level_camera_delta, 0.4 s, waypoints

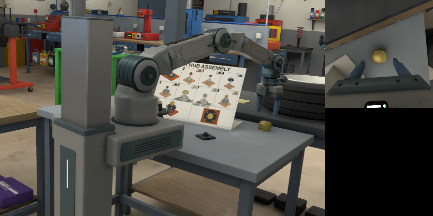R 493 383 1729, 1 100 0, 61 0 -79, 82. Base. Camera 1290, 1 22 97, 100 -6 0

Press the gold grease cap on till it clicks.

R499561496500500500490 B500500500
